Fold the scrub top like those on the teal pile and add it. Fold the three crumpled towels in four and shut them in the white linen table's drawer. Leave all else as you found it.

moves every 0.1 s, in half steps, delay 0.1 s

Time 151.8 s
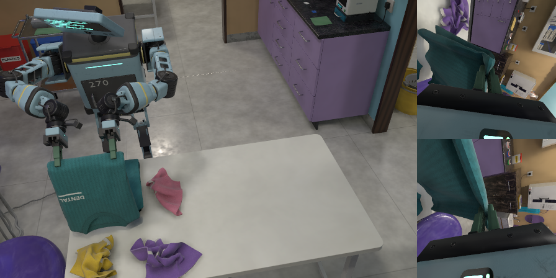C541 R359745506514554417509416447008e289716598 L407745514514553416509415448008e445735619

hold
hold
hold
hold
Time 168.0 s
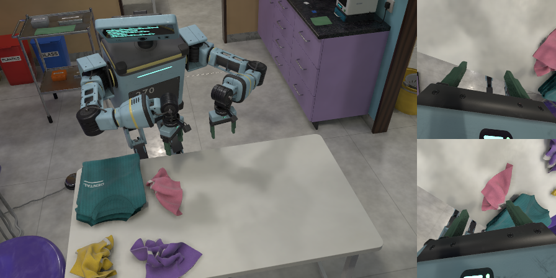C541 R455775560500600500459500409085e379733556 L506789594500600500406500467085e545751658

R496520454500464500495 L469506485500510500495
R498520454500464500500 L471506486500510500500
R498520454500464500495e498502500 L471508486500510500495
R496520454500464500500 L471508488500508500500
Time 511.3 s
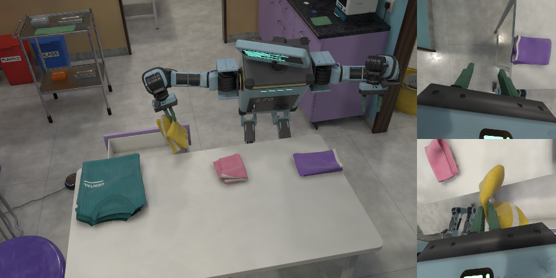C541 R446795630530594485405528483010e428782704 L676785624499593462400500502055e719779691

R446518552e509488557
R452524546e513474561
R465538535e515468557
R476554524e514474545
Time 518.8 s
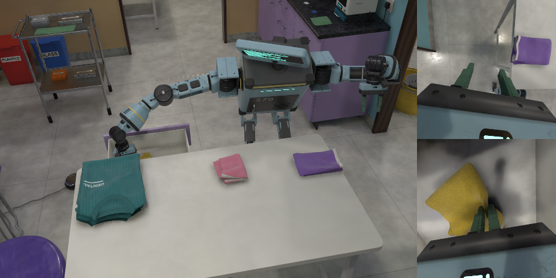C541 R384874630520597487403518484010e431792680 L677785624499593462400500502055e719779691

R498502500
hold
R498502500500500502508
hold
R498502500500500500514
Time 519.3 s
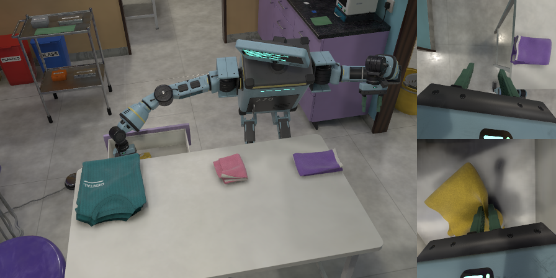C541 R384874630520597487403517483011e431792680 L677785624499593462400500502055e719779691

R498502500500500500505
R498500500
R498498500500500500497
R498498500500500500507
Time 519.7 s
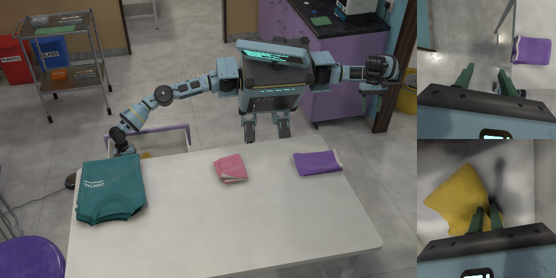C541 R383874630519597487403517483018e431792679 L677785624499593462400500502055e719779691

hold
R500500498500500500508
hold
R500500500
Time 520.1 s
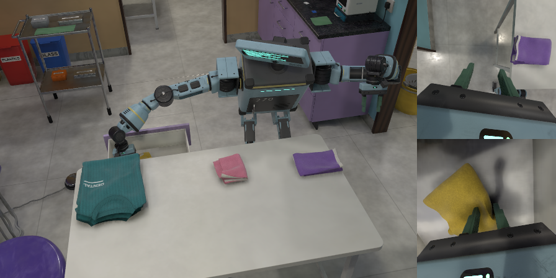C541 R383874630519597487403517483031e431792679 L676785624499593462400500502055e719779691

hold
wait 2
R490488499
R484472497
R486454497
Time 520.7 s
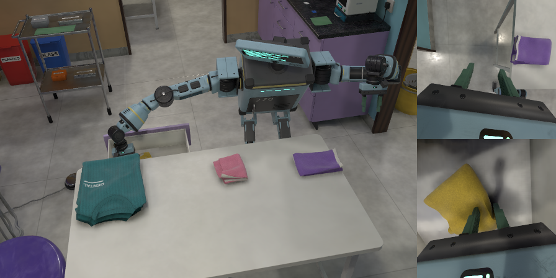C541 R382872630519597487403517484031e431792678 L676785624499593462400500502055e719779691

R494440500500500500505
R502430504
R510430505
R522434502
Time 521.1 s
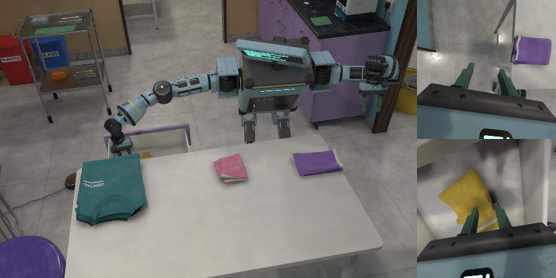C541 R381861630519597487403517483036e430788682 L676785624499593462400500502055e719779691

R534438499502500502500
R540440499504500504500e495500560 Le502500500
R540440499504500504504
R540438497502500504500
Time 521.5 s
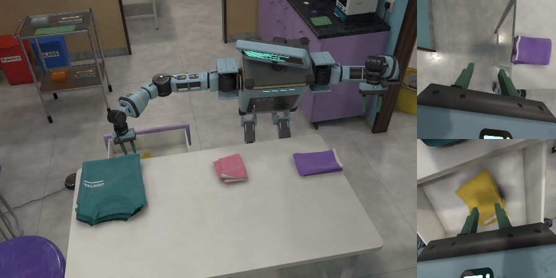C541 R388845630516598489402514484036e428785695 L677785624499593462400500502055e719779691

R540438497502500504503
R540440499502498504500
R538442499504498504500
R532452499e501504508 Le502500500
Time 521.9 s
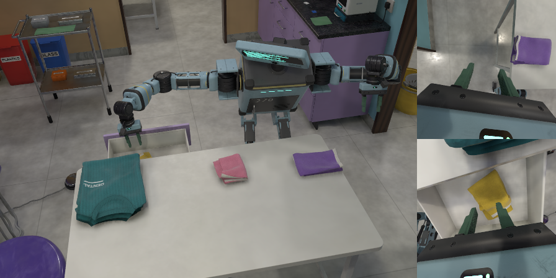C541 R396831630512599490402510483043e428785702 L676785624499593462400500502055e719779691

R522466498502500502500e500504506
R512482499e500504502 Le502502494
R504494498500500500505
R500502500
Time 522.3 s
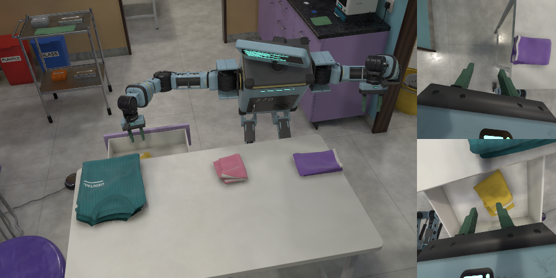C541 R400825631510599491402508483043e428786704 L676785624499593462400500502055e719779691

hold
R500500500500500500497
hold
hold
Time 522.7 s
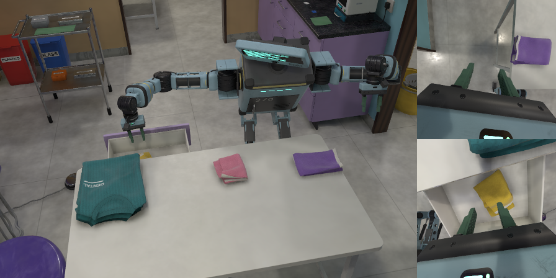C541 R400825630510599491402508483047e428786704 L676785624499593462400500502055e719779691

hold
hold
R510494505506500500500
R523486512514500503503
R537476517521498508500
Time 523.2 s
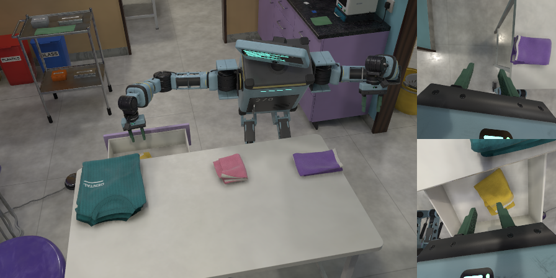C541 R401825631510599492402508484045e428786703 L676785624499593462400500502055e719779691

R542470521525498508500
R537474517521498508500
R525482512516500505500
R521486512514500503500
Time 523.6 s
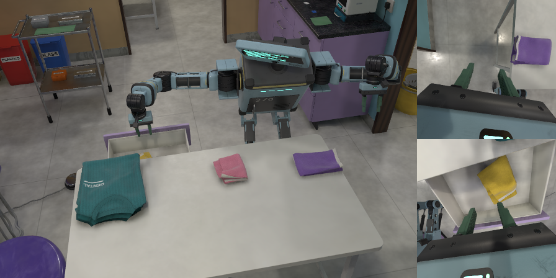C541 R409819635503600509401504483048e428785702 L677785624499593462400500502055e719779691

R521484512514500503505e501490492
R519484510512500503500
R519486510512500503500
R517486509512500503500
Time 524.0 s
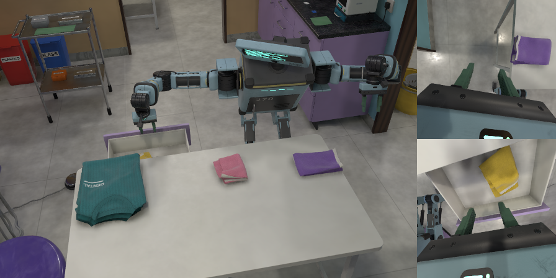C541 R413815638500598518401503484053e428783701 L676785624499593462400500502055e719779691

R519486510512498503500e504456500
R519486508510498503500e504454498
R519484508512500505500e506454500
R521482510514500505500e506456496
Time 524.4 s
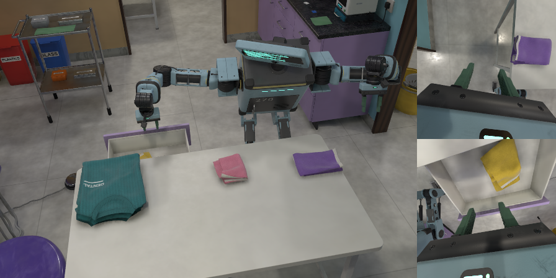C541 R417813639498597525401502483053e429775701 L676785624499593462400500502055e719779691

R523482512514498505500e506460495
R517488507510498503500e504474496
Re502488498
hold
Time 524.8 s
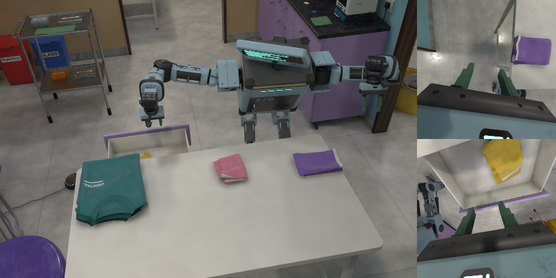C541 R421810642494594534402500483053e430767700 L677785624499593462400500502055e719779691

hold
R517498487494502500500e502492500
R538498473486502499500e500498498
R562496457480500496500e498508494
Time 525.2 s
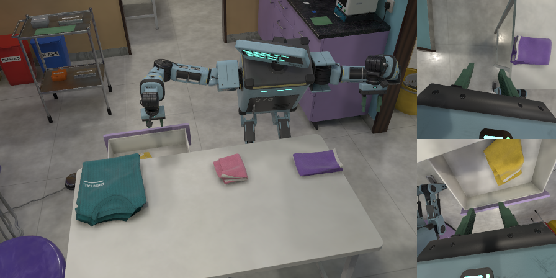C541 R424810640495595531401500484053e430766700 L676785624499593462400500502055e719779691

R579496444474498496500e497516490
R587496439472500496500e495524482
R589494439470500496500e494532479
R589496439470500494500
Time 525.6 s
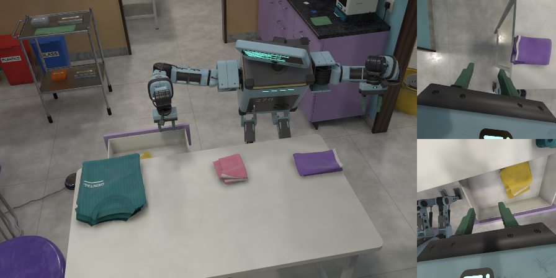C541 R438809630497599515401499483053e430770697 L677785624499593462400500502055e719779690

R587494439470500494500
R587496439474500494500
R589496439478500494500
R589498443486502495500e520584399
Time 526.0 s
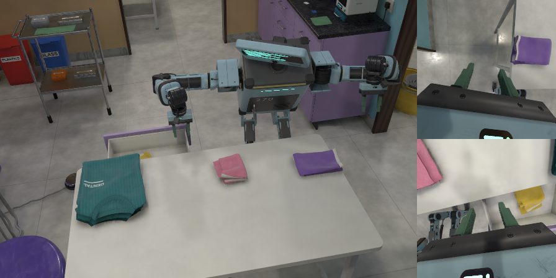C541 R460808616502600493401500483053e429780688 L677785624499593462400500502055e719779691

R589500445492502495500e528560400
R589500445496502496500e532528408
R589500447496502496500e533506418
R589500447496502494500e532494428
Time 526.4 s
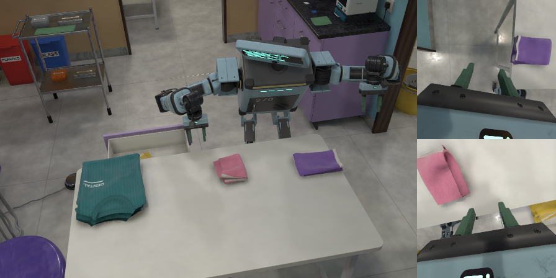C541 R479807605505599487401503485053e435792667 L676785624499593462400500502055e719779691

R586502449495502494500e536486433
R587500447494502496500e537478435
R587500447496502496500e537472441
R589500447496502494500e545482437
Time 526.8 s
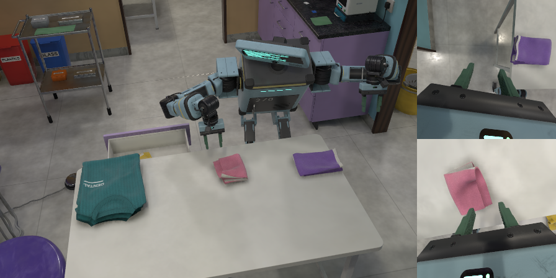C541 R498808594508598484401506486053e443790652 L676785624499593462400500502055e719779691

R589500447495502494500e553496436
R587502447494502496500e557502436
R588500451494502496500
R593500469496502494500
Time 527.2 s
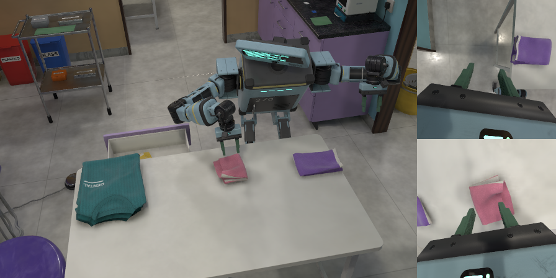C541 R517808583511598481401509488053e454787638 L676785624499593462400500502055e719779691

R597498488498502494500
R600500500500504494500
R602500504500502494500
R602502506498502494500
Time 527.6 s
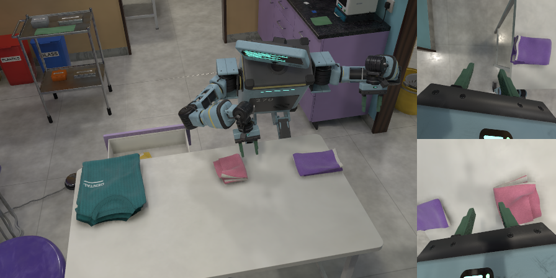C541 R538807581515597481401513490053e468788628 L677785624499593462400500502055e719780690

R602502506498502494500e563494469
R602500508500502494500
R602500508500502494500
R599514512500502494500
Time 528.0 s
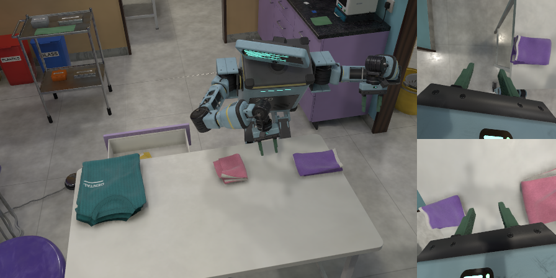C541 R560808583519596481402517491053e483787621 L676785624499593462400500502055e719779691

R595526516
R591536519498500496500
R586538523498500494500
R571532520e545512494
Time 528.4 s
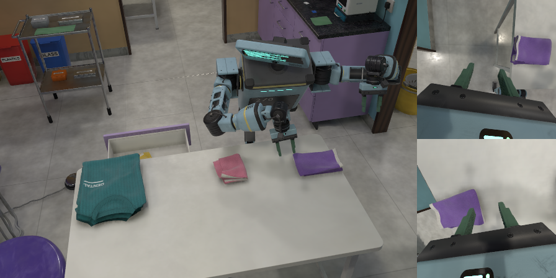C541 R580813587522596481402520492053e498789617 L677785624499593462400500502055e719779691

R551522514
R528512506500500498500
hold
hold
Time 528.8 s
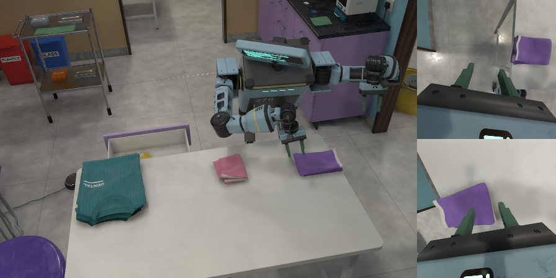C541 R590818590523595481403522493053e506792616 L677785624499593462400500502055e719779690

hold
R504508502
R508516503
R512528503
